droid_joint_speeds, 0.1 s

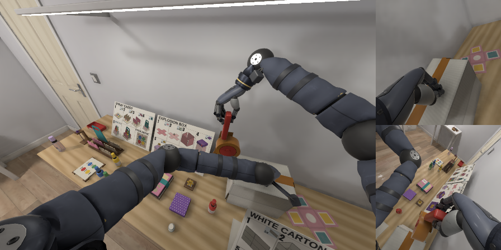R joints 98 14 -79 61 111 -91 -34, 564 -20 1267, -15 -23 -96, 3 97 -24, 17, tips 14 33 123, 24 63 126, 3 66 126, -12 54 122, -27 57 109. L joints 66 -8 -91 77 32 -58 55, 490 -241 1006, 8 -7 -99, -75 65 -11, 0, tips 14 -49 121, 22 -46 124, 5 -49 124, -13 -51 122, -28 -53 110. Torso joints 844. Base. Camera 130 25 1567, 75 21 -63, 27 -96 0

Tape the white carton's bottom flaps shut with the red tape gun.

[-0.01, 0.01, 0.00, 0.02, 0.00, 0.00, 0.01, 0.98, 0.000, 0.000, 0.000, 0.000, 0.000, 0.000, 0.000, 0.000, 0.000, 0.000, 0.000, 0.000, 0.000, 0.000, 0.000, 0.00, 0.00, 0.00, 0.00, 0.00, 0.00, 0.00, 1.00, 0.000, 0.000, 0.000, 0.000, 0.000, 0.000, 0.000, 0.000, 0.000, 0.000, 0.000, 0.000, 0.000, 0.000, 0.000, 0.000, 0.000, 0.000, 0.00]
